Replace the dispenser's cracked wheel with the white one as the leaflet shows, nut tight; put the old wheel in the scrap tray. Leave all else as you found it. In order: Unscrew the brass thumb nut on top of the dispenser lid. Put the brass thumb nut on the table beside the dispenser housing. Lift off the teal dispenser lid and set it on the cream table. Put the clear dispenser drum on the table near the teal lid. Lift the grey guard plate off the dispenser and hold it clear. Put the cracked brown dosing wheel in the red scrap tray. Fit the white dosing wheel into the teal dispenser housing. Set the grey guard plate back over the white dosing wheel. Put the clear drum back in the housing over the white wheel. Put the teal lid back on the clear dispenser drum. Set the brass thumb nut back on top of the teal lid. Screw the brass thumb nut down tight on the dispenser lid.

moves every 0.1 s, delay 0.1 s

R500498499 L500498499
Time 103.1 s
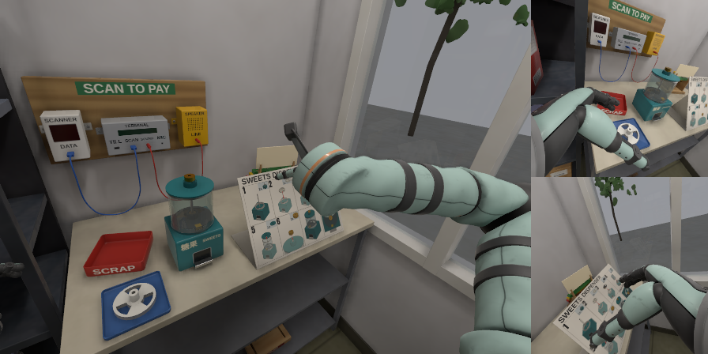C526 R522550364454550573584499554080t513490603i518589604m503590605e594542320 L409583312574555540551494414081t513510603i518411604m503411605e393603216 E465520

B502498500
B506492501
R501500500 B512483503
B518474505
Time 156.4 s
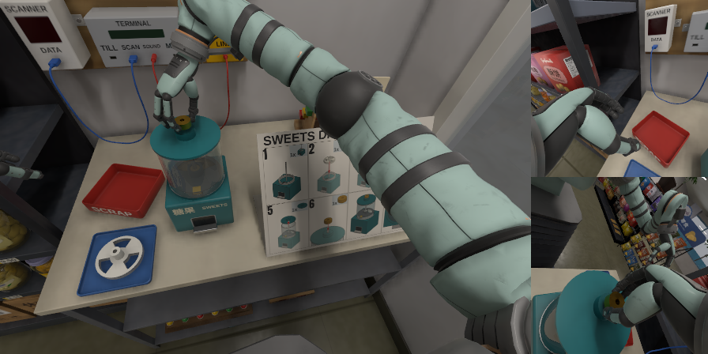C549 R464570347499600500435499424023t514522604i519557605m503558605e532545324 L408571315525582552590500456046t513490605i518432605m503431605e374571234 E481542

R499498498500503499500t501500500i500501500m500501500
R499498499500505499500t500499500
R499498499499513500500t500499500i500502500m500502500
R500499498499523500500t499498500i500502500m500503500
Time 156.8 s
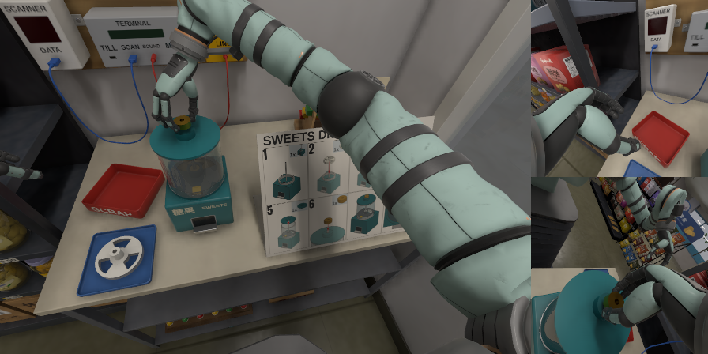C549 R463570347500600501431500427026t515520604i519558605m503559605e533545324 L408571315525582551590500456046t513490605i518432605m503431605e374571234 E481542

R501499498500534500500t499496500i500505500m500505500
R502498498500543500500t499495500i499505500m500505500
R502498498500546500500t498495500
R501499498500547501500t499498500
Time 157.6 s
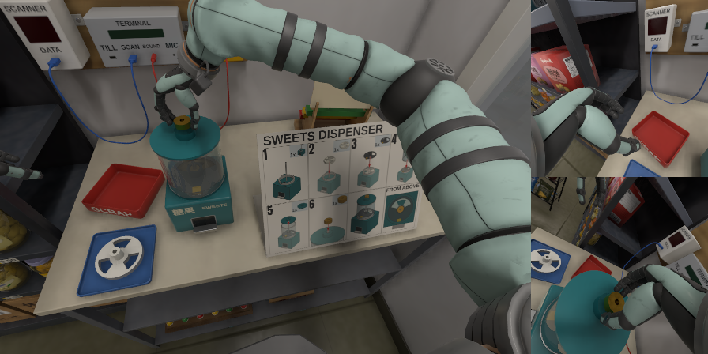C549 R463570347500600500408500538038t513514604i518565605m503565605e556540327 L408571315525582551590500456046t513490605i518432605m503431605e374571234 E481542

R500498499500547500500
R500498500500547500500
R500498500500548501500
R500498499500548500500
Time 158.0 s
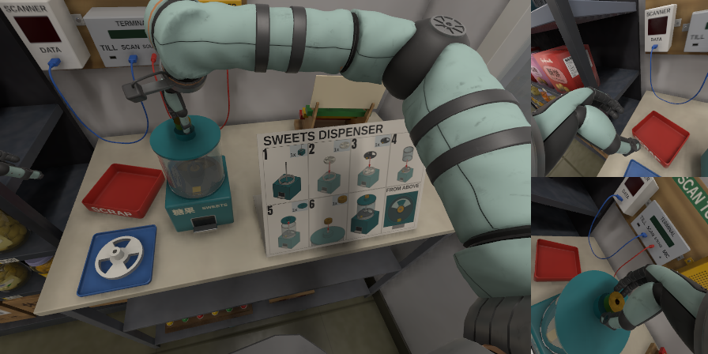C549 R463570347500600500455500589038t513514604i518565605m503565605e548528324 L408571315525582551590500456046t513490605i518432605m503431605e374571234 E481542

R501498499500547500500
R501498499500544500500
R501498499500528500500
hold
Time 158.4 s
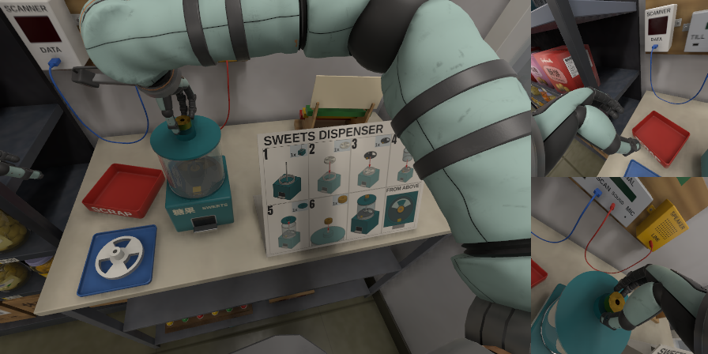C549 R463570347499600500523500597038t513514604i518565605m503565605e532517317 L408571315525582551590500456046t513490605i518432605m503431605e374571234 E481542

hold
hold
hold
hold
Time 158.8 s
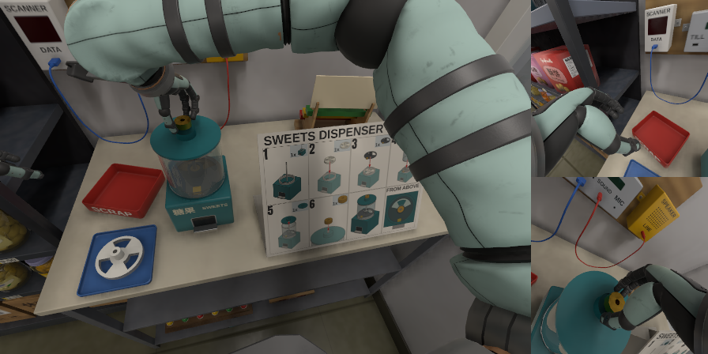C549 R463570347500600500531500595038t513514604i518565605m503565605e530516316 L408571315525582551590500456046t513490605i518432605m503431605e374571234 E481542

R501498499500499500500t499506500i500494500m500494500
R501498499500497500500t499512500i500489500m500489500
R502499499500497500500t500512500i500488500m500488500
R502499499500498500500t500502500i500499500m500500499
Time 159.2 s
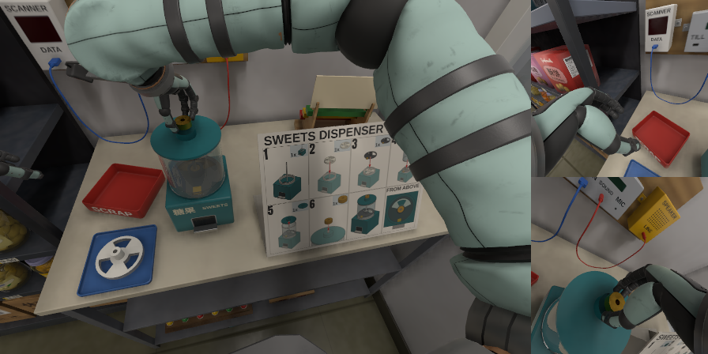C549 R463570347500600500529500596029t513518605i518560605m503561605e530516316 L408571315525582552590500456046t513490605i518432605m503431605e374571234 E481542

R502499498500497500500t501506498i499497498m500500498
R501499498500495500500t501513496i499494497m501498498
R501499499500487500500t501514495i499491497m501496498
R502498499500476500500t501515496i500489498m501493499
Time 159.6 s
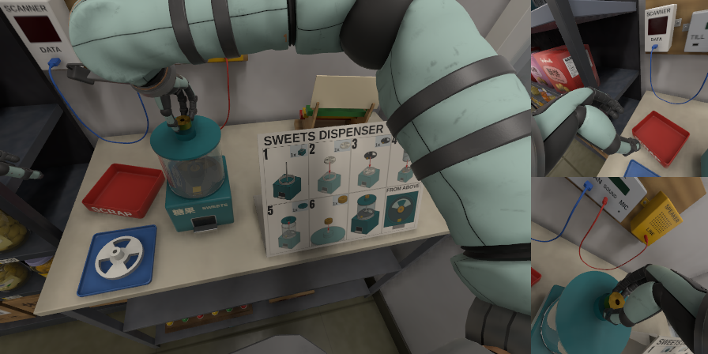C549 R462570347500600500524500597025t513521604i518559605m503560605e532516317 L408571315525582551590500456046t513490605i518432605m503431605e374571234 E481542

R503498499500465500500t500508498i500493499m500495499
R503498499500457500500t499509498i500492499m500494499
R503498499500454501500t498512497i499492498
R502498499500454501500t498514496i499491497
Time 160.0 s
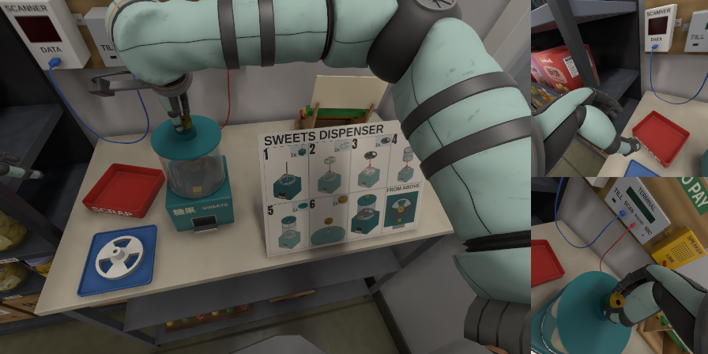C549 R462570347501600500475500597023t515522604i518557605m503559605e544524322 L408571315525582551590500456046t513490605i518432605m503431605e374571234 E481542

R502498500500454500500
R503498500500453500500i500492498
R503498500500453501500i500493498
R502498501500453501500
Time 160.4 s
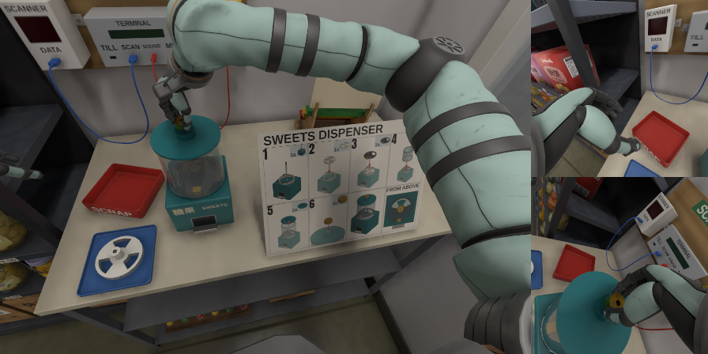C549 R463570346501600500418500558022t514522604i518556605m503558605e555536326 L408571315525582552590500456046t513490605i518432605m503431605e374571234 E481542

R502498501500454500500
R501498501499454500500
R501498501499453500500
R501498501500453501500
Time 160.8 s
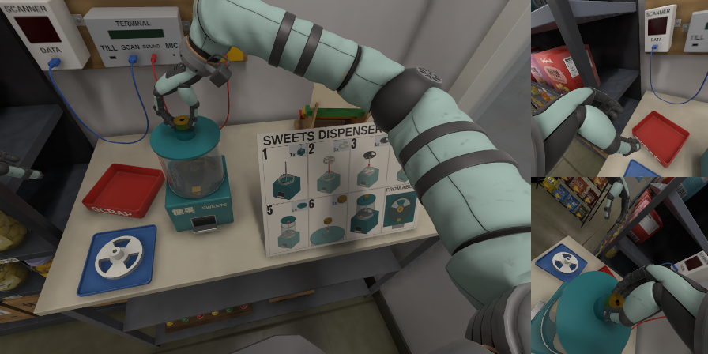C549 R463570346501600500400501492022t515522604i518556605m503558605e552545327 L408571315525582552590500456046t513490605i518432605m503431605e374571234 E481542

R500498501500453500500t496514496
R500498500500456500500
R499499500500473500500e464495490
R499499499500490500500
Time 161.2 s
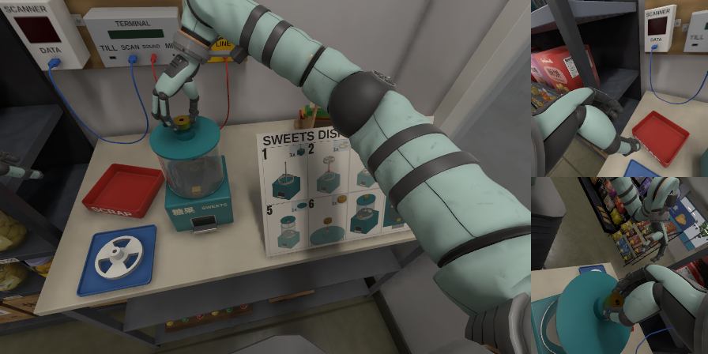C549 R463570347500600500429500430022t515522604i518557605m503558605e534545325 L408571315525582552590500456046t513490605i518432605m503431605e374571234 E481542

R499498499
Rt494514496
hold
R500499499
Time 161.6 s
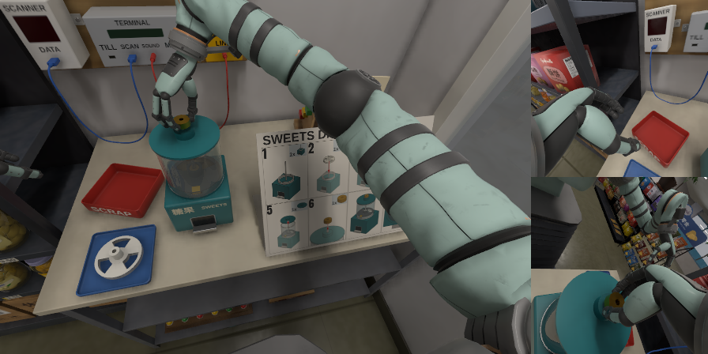C549 R463570347500600500435500424022t515522604i518557605m503558605e531545323 L408570315525582552590500456046t513490605i518432605m503431605e373571234 E481542

hold
hold
hold
R498499499500502500500t496512497i499493499
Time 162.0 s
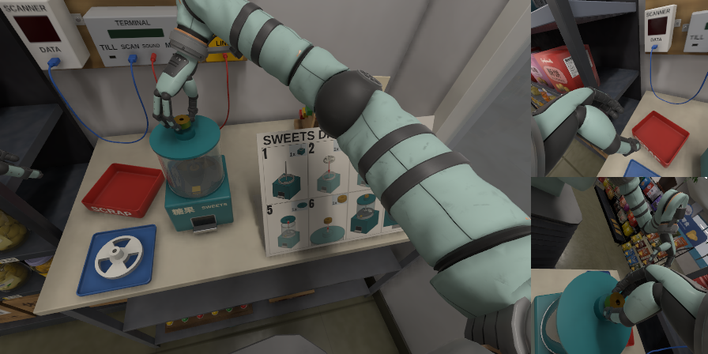C549 R464570347500600500435500424022t514522604i518557605m503559605e531545324 L408570315525582552590500456046t513490605i518432605m503431605e374571234 E481542

R498498499500503500500t498505499i500497500m500498500
R498498499500503500500t500500499i500501500m500501500
R498499500500504500500t500499500
R499499499500513500500t500499500i500502500m500502500
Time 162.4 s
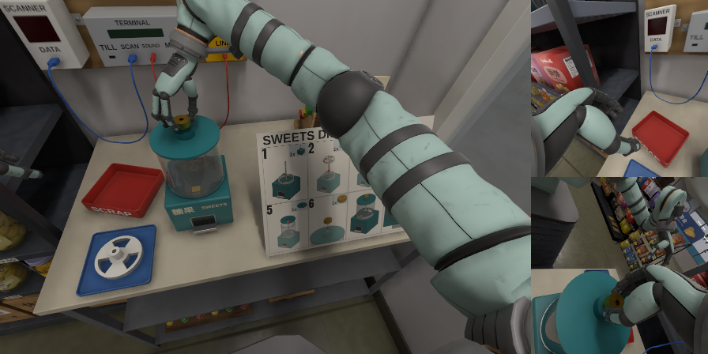C549 R463570347500600500432500427025t515520604i519557605m503559605e532545324 L408570315525582551590500456046t513490605i518432605m503431605e374571234 E481542

R500498499500523500500t499499500i500502500m500503500
R501498499500536500500t499497500i500504500m500505500
R502499498500546500500t499495500i499506500
R502498497500549501500t499495500i499504500
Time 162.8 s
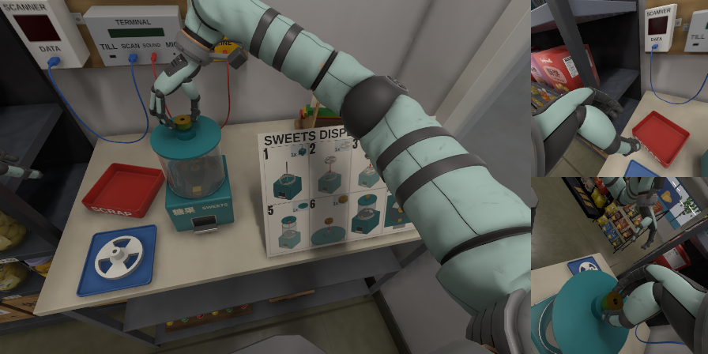C549 R463570347501600501407501462032t514517605i519561605m503563605e543547326 L408571314526582551590500456046t513490605i518432605m503431605e374571233 E481542

R501498498500549501500t499497500
R499498499500549501500i500501500
R499499499499550501500
R500499499499550501500
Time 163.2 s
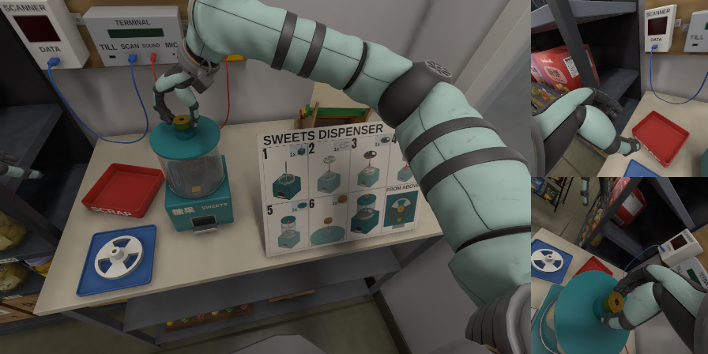C549 R463570347501600501407501536038t513513605i518564605m503564605e555542327 L408570314525582551590500456046t513490605i518432605m503431605e374571234 E481542

R500498499500550500500t500501500
R500498499500551500500
R500498500500551500500
R500498500500550500500
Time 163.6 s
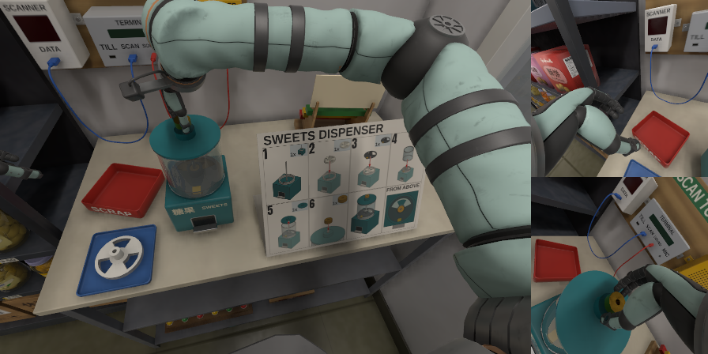C549 R463570347500600499457501590038t513514605i518564605m503564605e550529325 L408570315525582551590500456046t513490605i518432605m503431605e374571234 E481542

R501498499501551500500
R501498499500551499500
R501497499500547499500
R501497499501529500500
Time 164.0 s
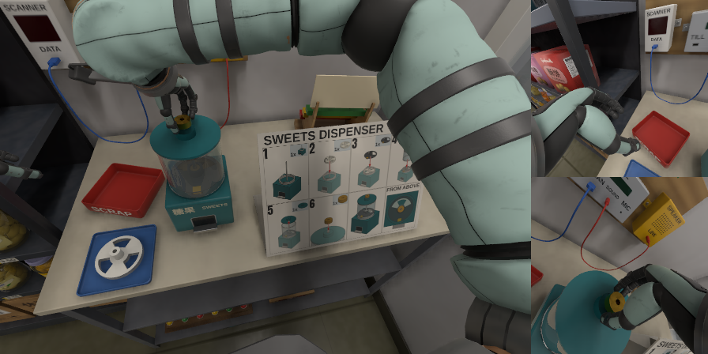C549 R463570347500600500531500595037t513514605i518564605m503564605e532517317 L408571315525582551590500456046t513490605i518432605m503431605e374571234 E481542

R501498499500510500500
hold
R503498499500500500500
hold
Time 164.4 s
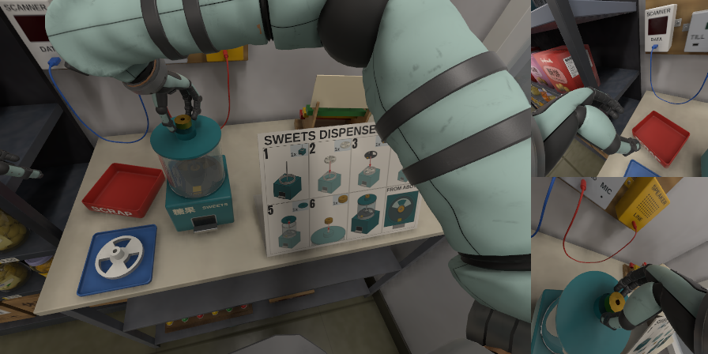C549 R463570347500600500547500588037t513514605i518564605m503564605e525514313 L408570315525582551590500456046t513490605i518432605m503431605e374571234 E481542

Rt500503500i500497500m500497500
R500499498500498500500t500509500i500492500m500492500
R501499499500497500500t500512500i500488500m500488500
R502499500500497500500t500502500i500499500m500499500
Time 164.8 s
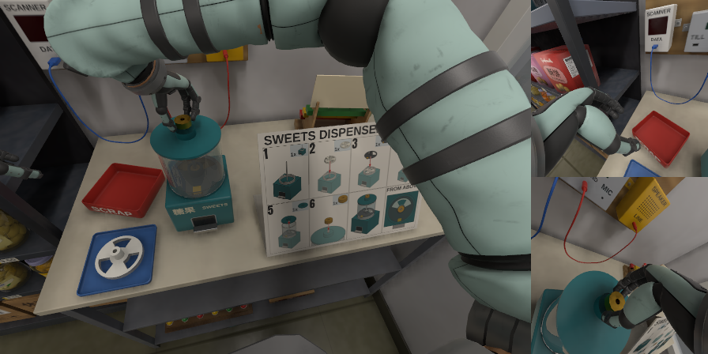C549 R463570347500600500545499589026t513520605i518559605m503559606e526514313 L408571315525582552590500456046t513490605i518432605m503431605e374571234 E481542

R502499499t500504499i499498499m500500499
R502499498500497501500t500511497i499496498m500499498
R501498499500495500500t500510497
R502498499500486500500t500511497i500493498m500495499
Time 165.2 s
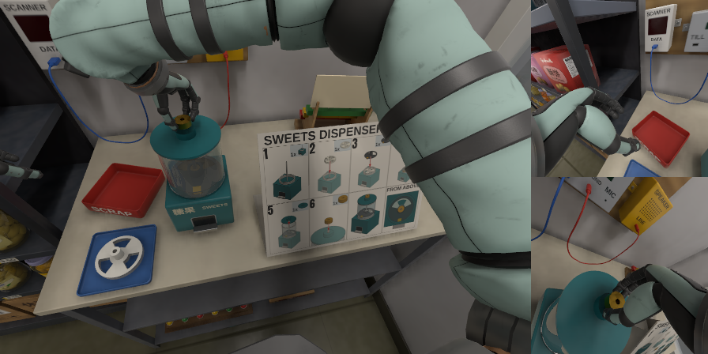C549 R463570347500600500542500591025t514521604i518558605m503559605e527514314 L408571315525582551590500456046t513490605i518432605m503431605e374571234 E481542

R502498499500476500500i500493499
R502498499500463500500t499509498
R502498499499453501500e541530522 Le501502501
R502498499499450501500t499511497i500493498
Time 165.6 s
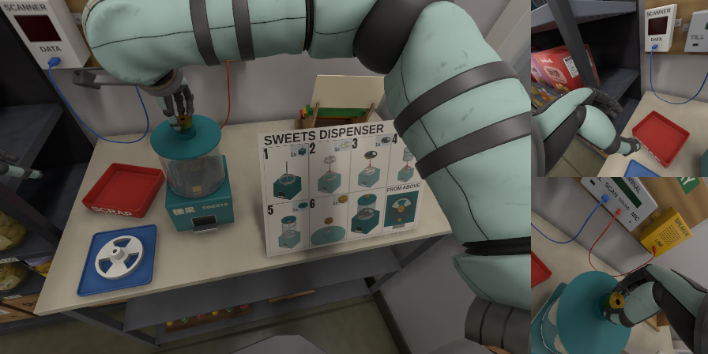C549 R463570347501600500498500600024t513522604i518558605m503559605e536518319 L408570315526582552590500456046t513490605i518432605m503431605e374571234 E481542

R502498499500449500500t500513497i500492498m501495499
R502498499500449500500t500515496i499491498
R502498499500449501500
R501498500500448501500t500517495m500494498
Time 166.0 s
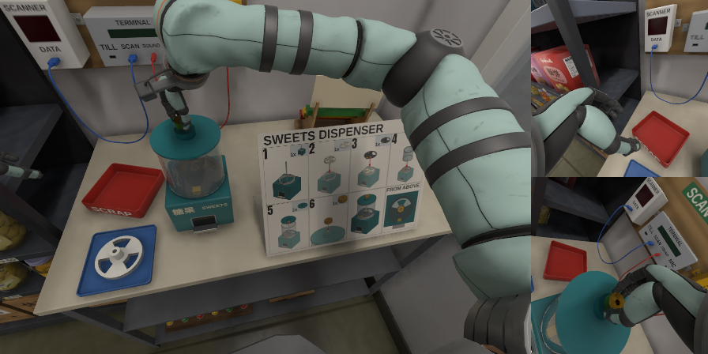C549 R463570346501600500429501570024t513521604i518557605m504558605e552533325 L408570315525582552590500456046t513490605i518432605m503431605e374571234 E481542

R502497500500448501500i500491497
R501497500499449501500
R501497500499449500500
R501497500499448500500
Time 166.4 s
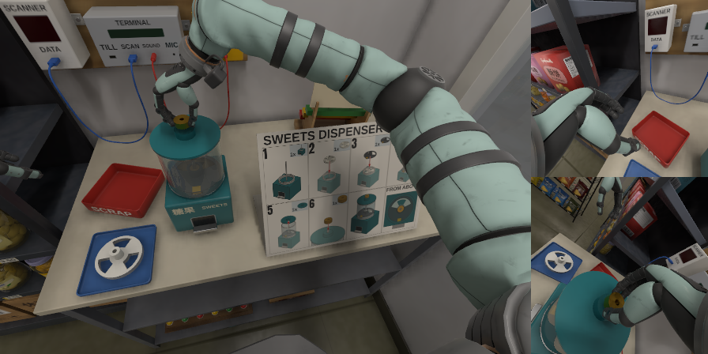C549 R463570346501600501400501500023t514521604i518557605m503558605e554544327 L408570315525582552590500456046t513490605i518432605m503431605e374571234 E481542

R500497500499448500500
R500497500500448500500t497516495
R500496499500452501500e440489485
R499497498500470501500e457492487
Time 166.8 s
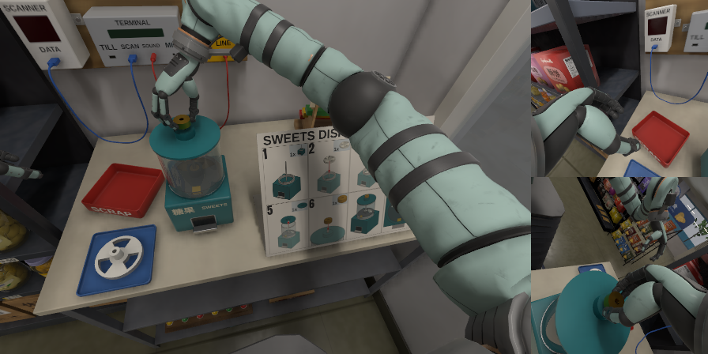C549 R463569347500600501429500430023t515522604i519558605m503558605e537546325 L408570315525582552590500456046t513490605i518432605m503431605e374571234 E481542

R499497498500489500500
hold
hold
R499498498500502499500t497512497i499492498m500496499
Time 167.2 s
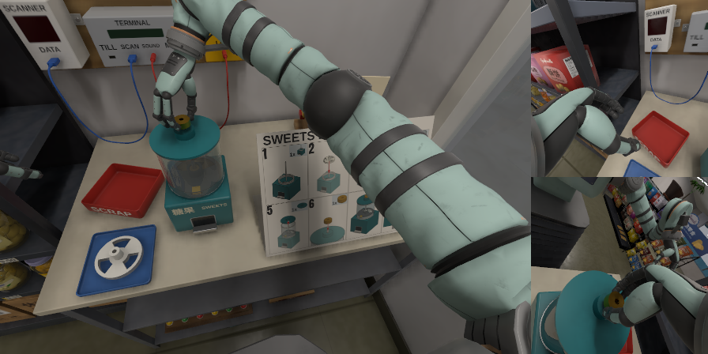C549 R463569347499600500442500418023t515522604i519558605m503558605e527544322 L408570315525582552590500456046t513490605i518432605m503431605e374571234 E481542

R499499498500503499500t499504499i500497499m500499499
R499499498500503500500t500499500i500501500m500501500
R499499498499504500500t500499500i500502500m500502500
R500498498499512500500t500499500i500502500m500502500
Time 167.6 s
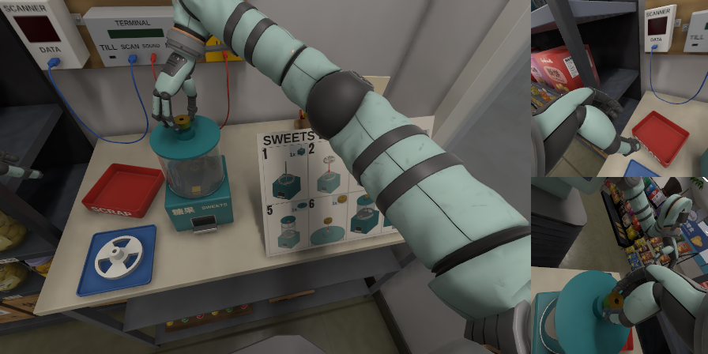C549 R463570347500600501439500421026t515520604i519558605m503558605e528544322 L408570315525582552590500456046t513490605i518432605m503431605e374571234 E481542

R500498498500523500500t500499500i500503500m500503500
R501499498500536500500t499495500i500505500m500505500
R502498498500545500500t498495499i499504500
R502498498500549501500
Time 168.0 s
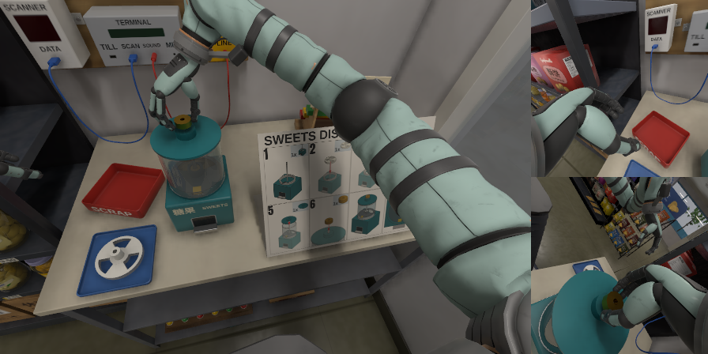C549 R463570347501600501412501453033t515516605i519562605m503562605e539548325 L408571314526582551590500456046t513490605i518432605m503431605e374571233 E481542

R501498498500546501500t498498500i499501500
R500499498499528501500t499500500
R500499499499509501500
hold
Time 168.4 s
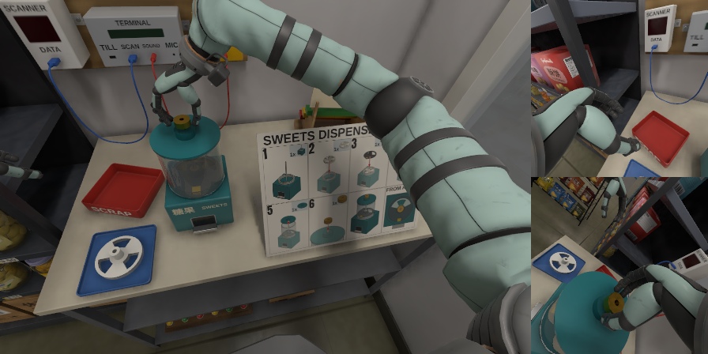C549 R463570346500600500400500504038t513513604i518564605m503564605e552548327 L408570315525582552590500456046t513490605i518432605m503431605e374571234 E481542

hold
hold
hold
R502497498
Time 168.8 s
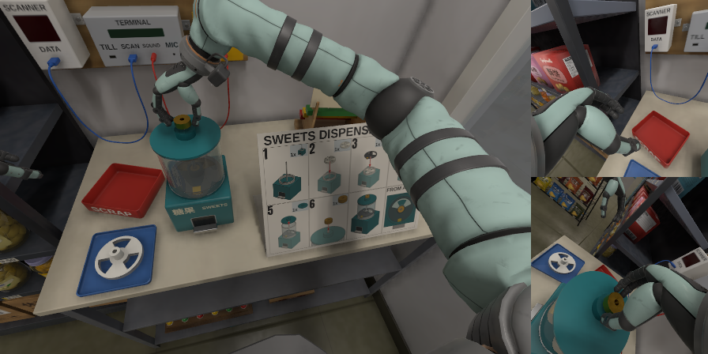C549 R463570346500600500400500504038t513514604i518564605m503564605e552548327 L408571314525582551590500456046t513490605i518432605m503431605e374571234 E481542

hold
R502498499
hold
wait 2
R501498499500499500500t500505500i500495500m500495500
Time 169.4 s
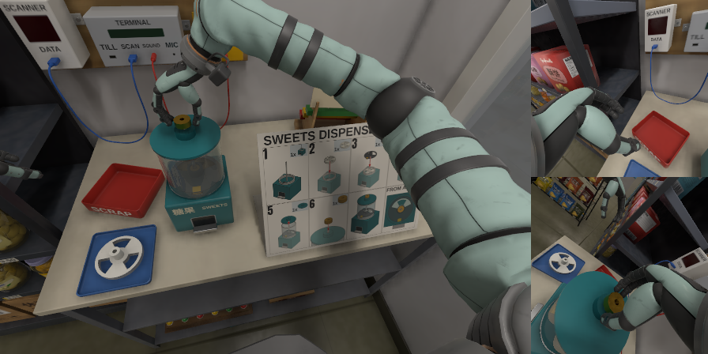C549 R463569346500600500400500504038t513514604i518564605m503564605e553548327 L408571314525582551590500456046t513490605i518432605m503431605e374571234 E481542

R501498499500498500500t500511500i500490500m500489500
R501499499500497500500t500512500i500489500m500488500
Rt500503500i500498500m500498500
R501499499500497500500t500504499i500499499
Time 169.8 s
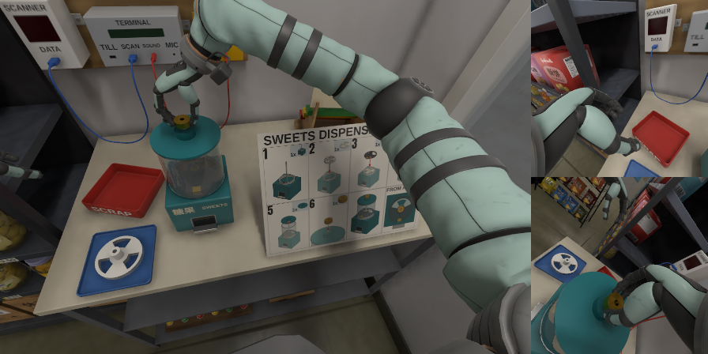C549 R463569346500600500400500501024t513520605i518557606m503557606e552548327 L408571314525582551590500456046t513490605i518432605m503431605e374571234 E481542

R502499499501495500500t501510497i499495498m501499498
R502499500501487500500t501515496i499492498m501496498
R501498500500476500500
R501497500500467500500t499514496i500490497m500494498
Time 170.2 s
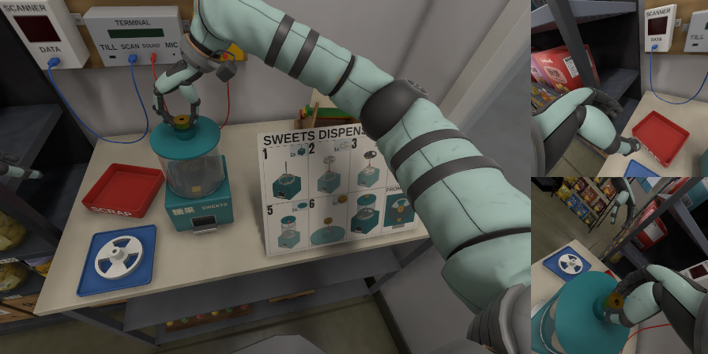C549 R463569347500600500401500486024t514522604i517558605m504558605e551549327 L408570315525582551590500456046t513490605i518432605m503431605e374571234 E481542

R501497499500462500500
R501498499500459500500
R501497499500461500500i499491498
R501497499500476500500
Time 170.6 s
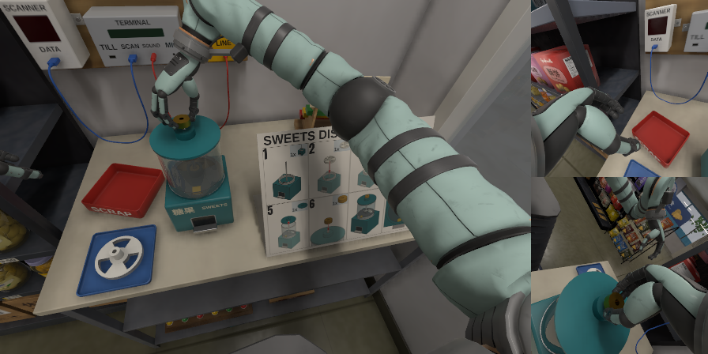C549 R463569347500600500425500434023t513521604i518557605m503558605e538547325 L408571314525582551590500456046t513490605i518432605m503431605e374571234 E481542

hold
R501498499501499500500
hold
R501497499
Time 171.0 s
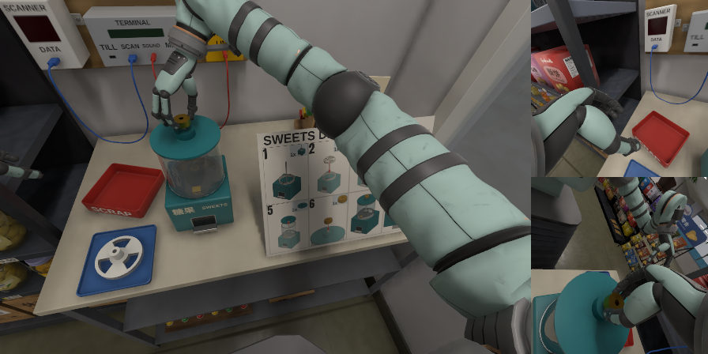C549 R463569347500600500435500424023t513521604i518557605m503557605e531545323 L408570314525582552590500456046t513490605i518432605m503431605e374571234 E481542

R501489499
R501480496500502500500
R502477480500507500500
R504481463500512500500
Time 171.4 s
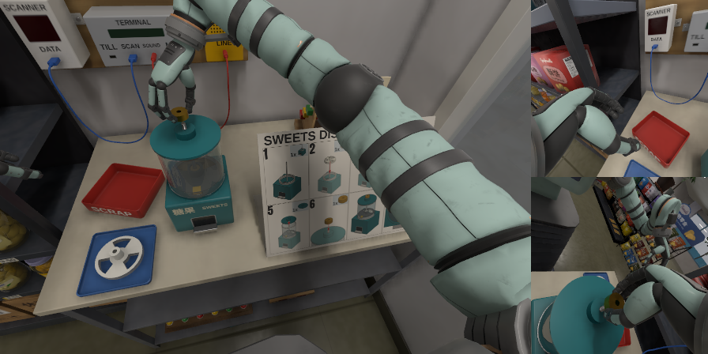C549 R463564345500600500433500426023t513521604i517556605m503558605e531542323 L408571314525582551590500456046t513490605i518432605m503431605e374571233 E481542

R506495454500515500500
R505511454500515500500
R503525459499515501500
R502535465499516501500
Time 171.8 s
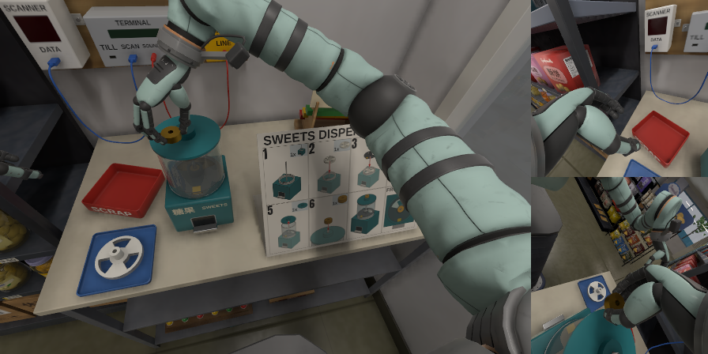C549 R464565327500600502419501442023t512521604i517556605m503558605e545547326 L408570314525582552590500456046t513490605i518432605m503431605e374571234 E481542

R501541472499516500500
R501543476499515500500
R502544480499515501500e512534495
R502546483499515501500
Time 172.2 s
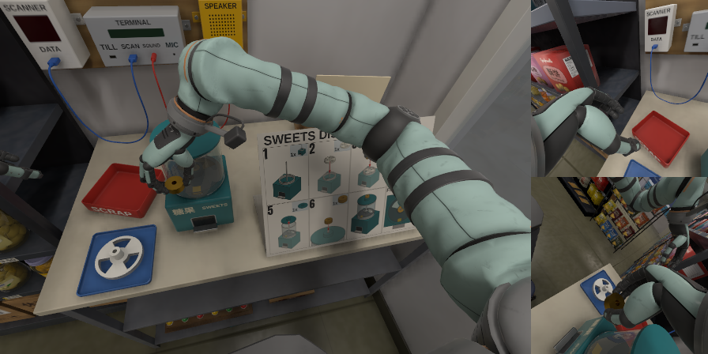C549 R465583315500600501407501463023t512521604i517556605m503558605e554559326 L408571315525582551590500456046t513490605i518432605m503431605e374571234 E481542

R501547485499515500500
R500547488500515500500
R500547491500515500500
R501547493500514500500e505535486
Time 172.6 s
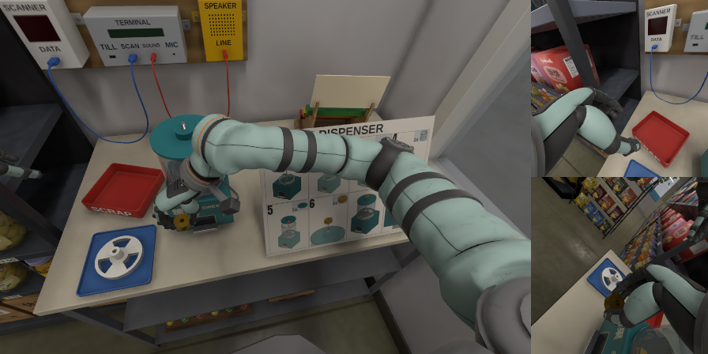C549 R464605309500600500401500485023t512521604i517556605m503558605e558573323 L408570315525582551590500456046t513490605i518432605m503431605e374571234 E481542

R501544495501514500500e504535484
R501541497501513500500
R500536498500511500500
R500531499500510500500
